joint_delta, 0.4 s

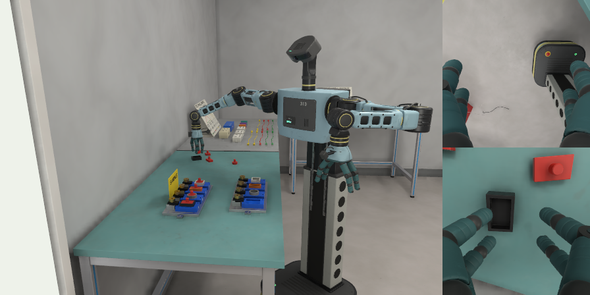R joints 68 103 -98 65 109 -67 -118, 230 -715 68, 0 2 -100, 25 97 2, 50, tips 19 -33 131, 19 33 131, -19 33 131, -19 -33 131. L joints 88 92 -83 119 -88 94 -63, 373 398 199, 0 0 -100, 0 -100 0, 112, tips 19 66 131, 19 -66 131, -19 -66 131, -19 66 131. Torso joints 766. Base. Camera 1345 1060 621, -57 -78 -25, -80 60 -3

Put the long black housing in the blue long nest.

R498460482405538500489501t500500500i500501500m500500500r500500500 L500500500501500500500500 B500500500
